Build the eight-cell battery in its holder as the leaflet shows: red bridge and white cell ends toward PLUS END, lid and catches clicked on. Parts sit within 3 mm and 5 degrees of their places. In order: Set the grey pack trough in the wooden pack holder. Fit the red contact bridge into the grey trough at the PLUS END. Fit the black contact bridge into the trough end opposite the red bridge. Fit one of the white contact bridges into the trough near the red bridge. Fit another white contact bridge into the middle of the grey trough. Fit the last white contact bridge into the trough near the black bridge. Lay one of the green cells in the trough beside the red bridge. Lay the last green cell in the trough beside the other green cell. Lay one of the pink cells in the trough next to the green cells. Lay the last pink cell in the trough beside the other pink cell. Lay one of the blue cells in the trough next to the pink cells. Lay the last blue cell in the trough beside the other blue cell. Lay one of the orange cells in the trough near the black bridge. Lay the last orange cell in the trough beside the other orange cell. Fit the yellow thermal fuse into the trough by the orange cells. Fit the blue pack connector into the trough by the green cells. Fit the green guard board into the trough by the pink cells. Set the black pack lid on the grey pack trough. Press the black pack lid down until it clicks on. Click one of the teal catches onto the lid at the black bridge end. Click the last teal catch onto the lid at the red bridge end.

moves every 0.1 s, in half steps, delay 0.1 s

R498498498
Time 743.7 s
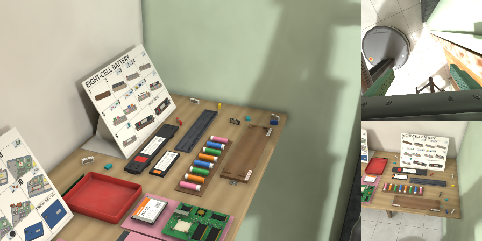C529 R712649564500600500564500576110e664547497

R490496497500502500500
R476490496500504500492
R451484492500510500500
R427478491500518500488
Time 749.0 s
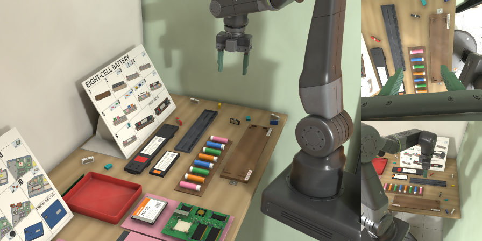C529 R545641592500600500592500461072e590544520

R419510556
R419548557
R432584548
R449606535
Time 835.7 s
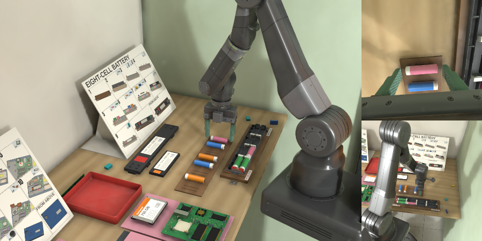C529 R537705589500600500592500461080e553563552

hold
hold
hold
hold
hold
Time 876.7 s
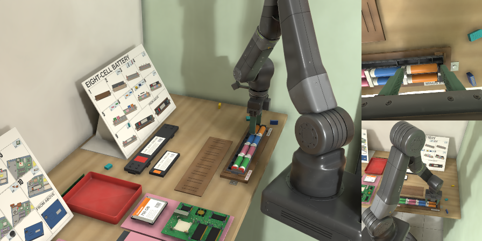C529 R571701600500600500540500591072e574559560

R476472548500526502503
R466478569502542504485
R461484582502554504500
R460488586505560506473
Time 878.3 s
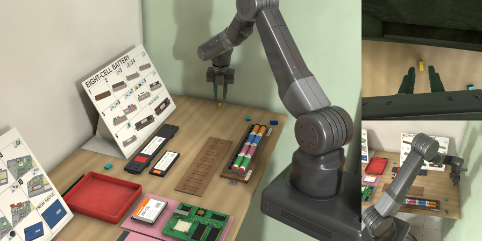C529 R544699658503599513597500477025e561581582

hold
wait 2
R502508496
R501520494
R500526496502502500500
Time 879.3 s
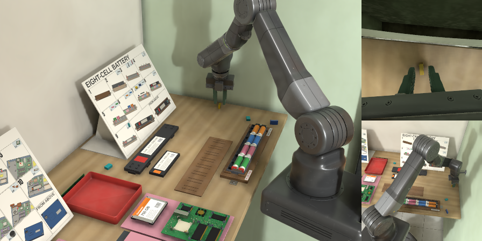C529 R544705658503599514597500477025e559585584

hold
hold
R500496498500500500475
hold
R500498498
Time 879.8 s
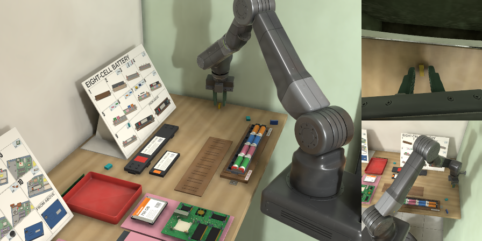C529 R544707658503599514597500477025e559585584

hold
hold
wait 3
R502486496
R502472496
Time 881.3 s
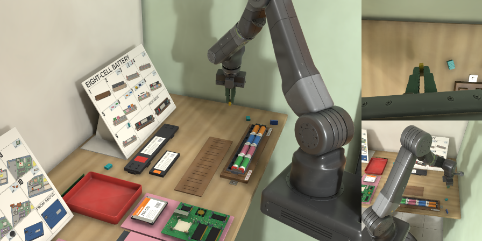C529 R553693637504599514596501471008e566569570

R549500393500510500500
R547504393500510498500
R541508402498510498500
R537512418498508500500
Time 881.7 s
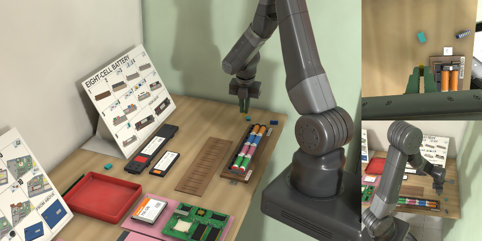C529 R564694614505599513593500463008e571559558

R525518446
R513520471500502500500
R505512488
hold
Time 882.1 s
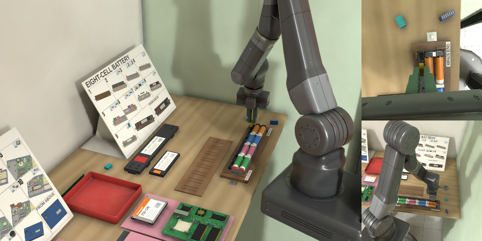C529 R568698603505599513592500460008e572557555

R502500498
hold
hold
R500504498
R500508498
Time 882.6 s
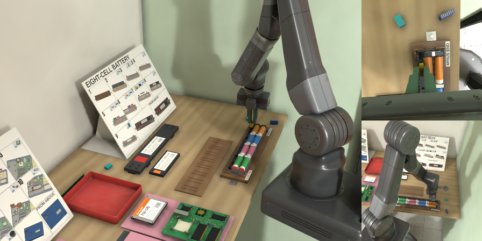C529 R569698603505599513592500460008e572557555

R500510498
R500510498
R500510498
R500510498
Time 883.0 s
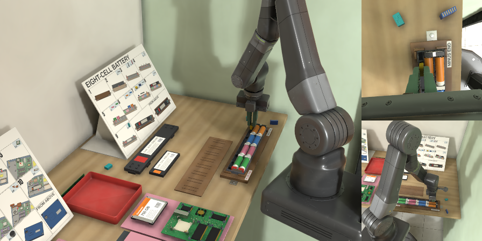C529 R568700603505599513592500460008e571559557

R500508500
hold
hold
R502498498
hold
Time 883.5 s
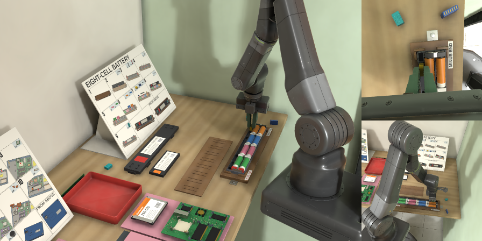C529 R568702603505599513592500460008e570560558

hold
R500500498500500500514
R500500498500500500508
hold
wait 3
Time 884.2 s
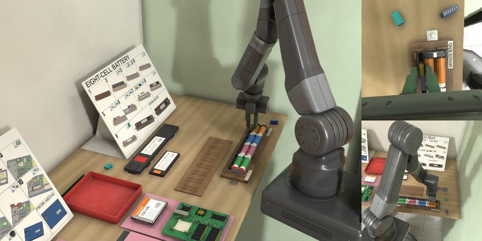C529 R568702603505599513592500460016e570560558

R502496500
R504488502
R510480505500500500508
R528480520498492502500
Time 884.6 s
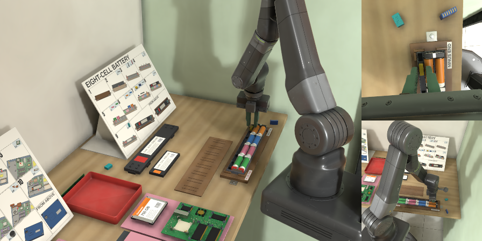C529 R569700604505599513592500460016e571559558

R547484536494482503525
R565490550490472503500
R573494556488466503510
R571500552488466501500
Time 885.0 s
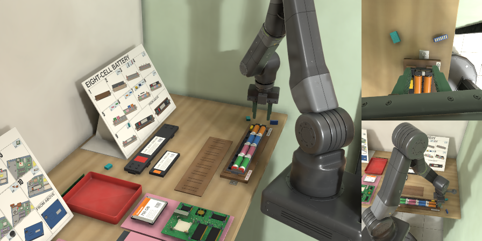C529 R580698613501600508597501475046e579559561

R564504544488470501500
R547508532492480501500
R528510522498490500500
R513506509500494498500
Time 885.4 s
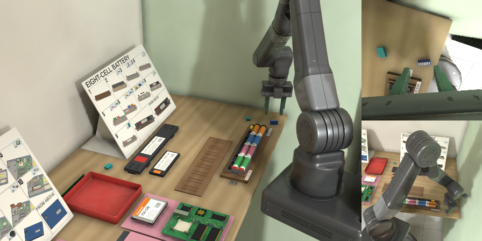C529 R593699622499600500600501494046e587563570

hold
hold
R500508498
R498520500500502500500
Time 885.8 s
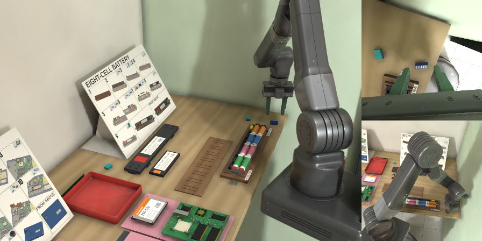C529 R594700623500600500600500496046e588564571

R498526500
R500528498
R500522496
R500514498
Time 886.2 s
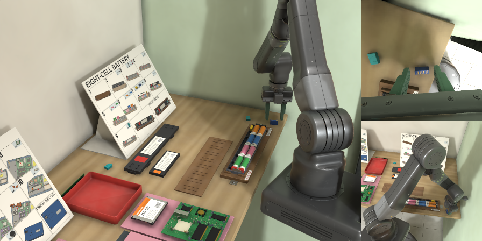C529 R594706623500600500600500495046e587567576

R500508498
R500502498
hold
R500498498502500500474
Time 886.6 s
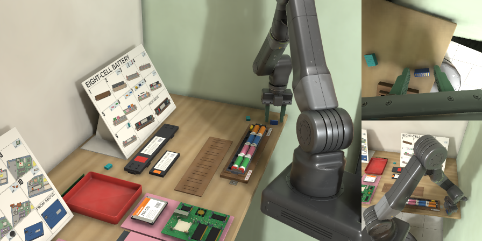C529 R594708623500600500600500495046e586569577

hold
R500498498500500500500
hold
hold
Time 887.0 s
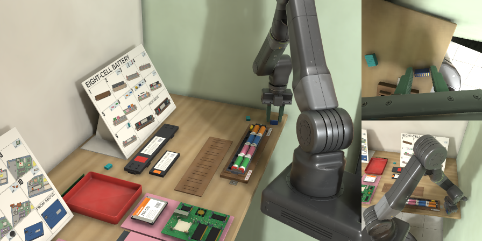C529 R594708623500600500600500495029e586568577

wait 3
R500486496
R500472496
R497460494
R493454489500498500500
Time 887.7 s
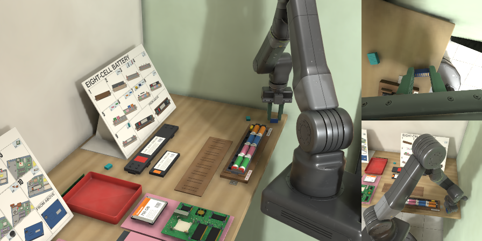C529 R594705623500600500600500495029e587567575

R479456466500492500500
R463464441500484500500
R449472422500472500500
R442480413498464500500
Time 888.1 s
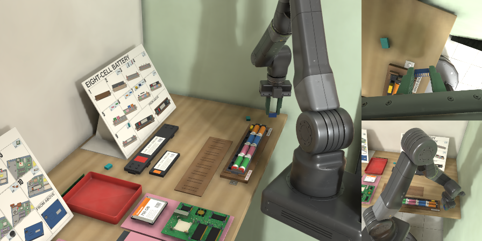C529 R589696616500600501600500501029e585560565

R440486411500460500500
R442490411500458500500
R442492411498456502500
R442494411498454502500
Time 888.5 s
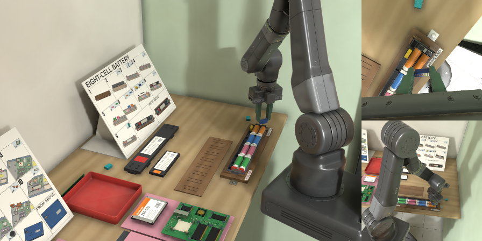C529 R576692597501600501595499531029e580553550

R442496413500454500500
R442500413500454500500
R440502413498454502500
R440504411498454502500
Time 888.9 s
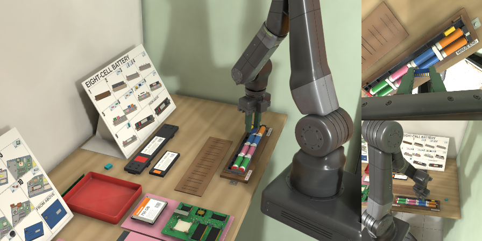C529 R563692577501600501579499562029e575550538

R440506411498456502500
R442510413498458500500
R447516420498464500500
R452520430498470502500
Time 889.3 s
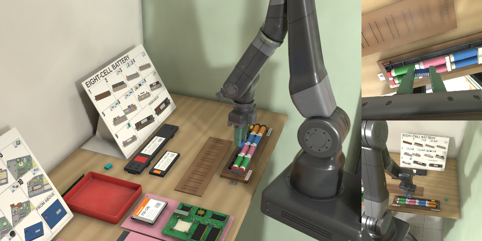C529 R550693558500600501553499585029e569549527

R468522453498482502500
R484524475
R493516491500498500500
hold
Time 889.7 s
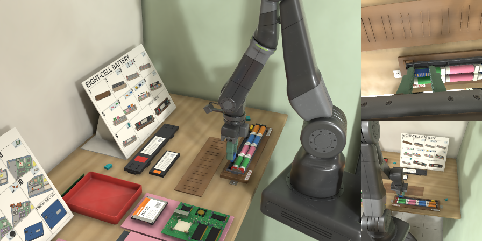C529 R543698547500600500540500591029e560552523

hold
hold
hold
hold
R500500502
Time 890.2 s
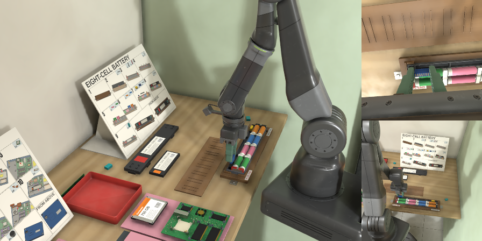C529 R542699547500600500540500592029e559552523

hold
hold
hold
R500502500
R500506500
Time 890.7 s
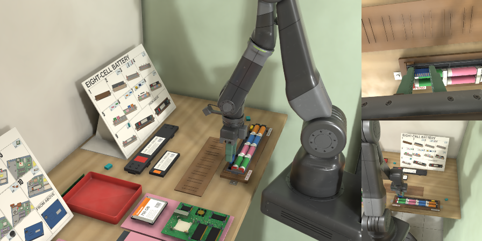C529 R542699547500600500540500592029e559552523

R500510500
R502510500
R502510500
R502510500
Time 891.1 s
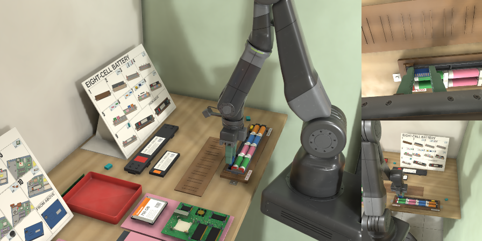C529 R542701547500600500540500592029e556553524

R500510500
R500510500
R502510500
R502506500
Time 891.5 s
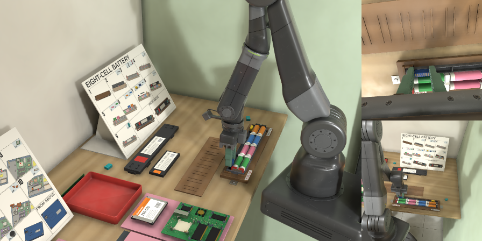C529 R542703547500600500540500592029e553555525

hold
hold
R502500500498500500515
R500500500498500500508
R500500500
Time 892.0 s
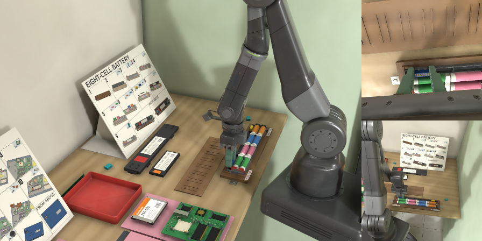C529 R542704547500600500540500592029e552556526

hold
hold
hold
R502498500
R500486500
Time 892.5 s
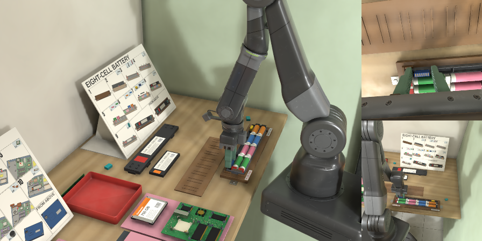C529 R542704547500600500540500592037e552556526

R496472498
R471466493500496500500
R441468487500490500503
R410472484500480500500
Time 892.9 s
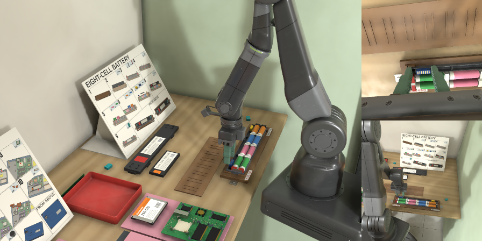C529 R539699546500600500539500592037e557553523

R392478482500468500495
R386484478500462500500
R384488478500458502489
R386492478500456502500
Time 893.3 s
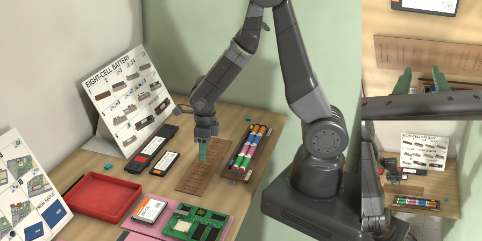C529 R517694542500600500518500598040e553554518

R388494478500456500490
R388494480500454500500
R388496480498452502496
R390498478498454502500
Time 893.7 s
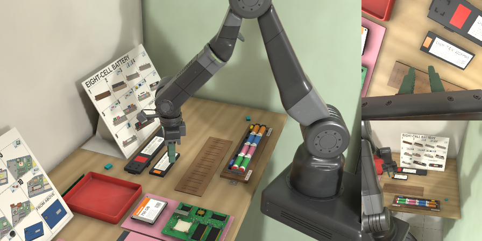C529 R491693537501600501483500599025e542560515

R390498478500454502496
R390498480500452502500
R390500480500452500500
R390502480500454500500
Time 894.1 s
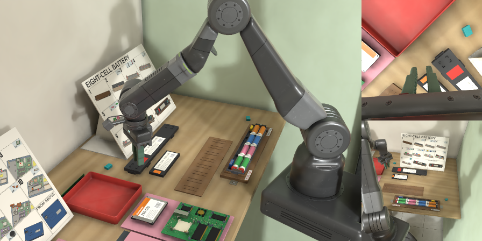C529 R465693533500600500449500586017e529570513

R388504480500456502500
R388504480500456502500
R390506480500458502503
R394510479498462502500
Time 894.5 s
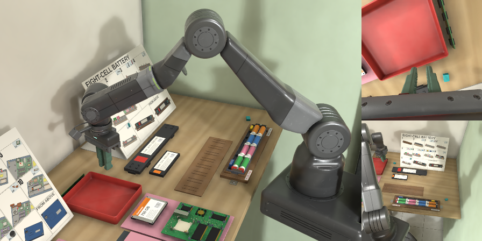C529 R440694528501600500422500563017e515584510

R404514481498468502500
R430518486500478502500
R457518494500490502495
R482510498
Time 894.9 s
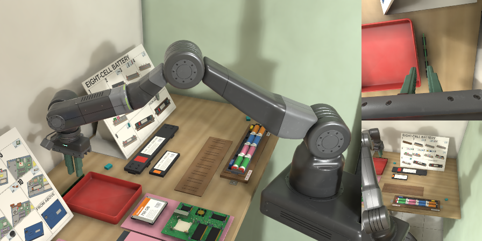C529 R419697524501600500409501542020e503603508

R496502500500500502500
R502496500500500502506
hold
R502498500
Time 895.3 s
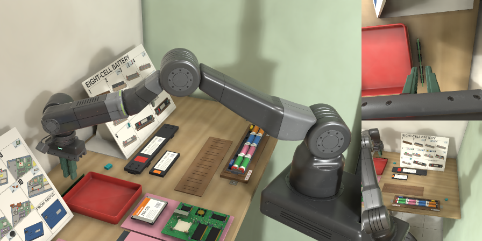C529 R416699524500600500409500541015e502606508

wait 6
R504496500
hold
hold
hold
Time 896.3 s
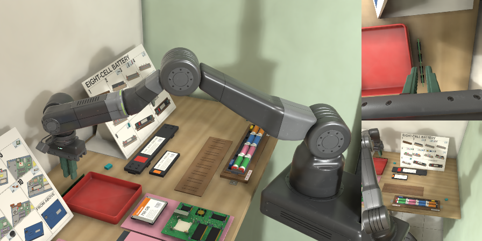C529 R417699523500600500409500541015e502606508

R502500502500500500494
R504504502
R506508499
R506508499500498500504
R504508500
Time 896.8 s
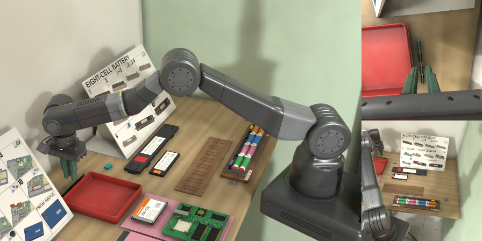C529 R417700524500600500409500541011e502606508

R504508502
R504508502
R504510500
R502510500
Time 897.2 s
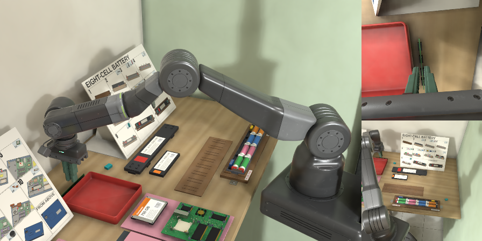C529 R417702524500600500408500540009e501607508

R502510500
R502508500
R502508500
R502508500
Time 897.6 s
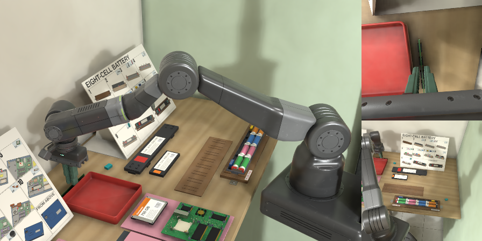C529 R417705524500600500408500540009e501608508

R504506500
R504502500
hold
R502498502500500500491
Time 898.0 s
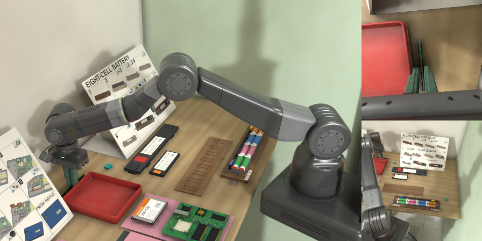C529 R417707523500600500408500540009e500609508

hold
hold
hold
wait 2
R502484500
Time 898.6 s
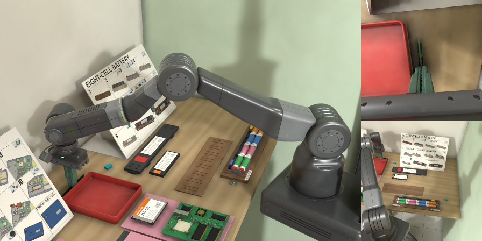C529 R417707524500600500408500540001e500609508

R502468500
R504454500
R512450503
R537458513
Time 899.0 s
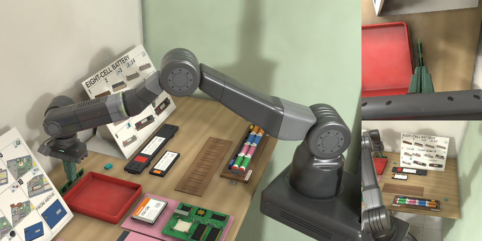C529 R418699524500600500408500540001e502606508

R564468524
R589476534
R608482538
R618486542
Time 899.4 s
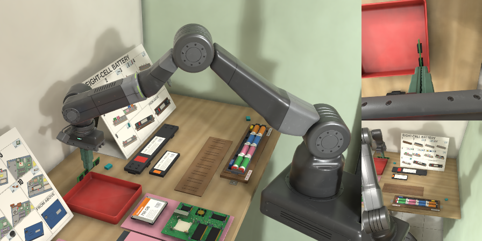C529 R433693530500600500408500540001e510591511

R620488543
R620490543
R618492544
R618494544
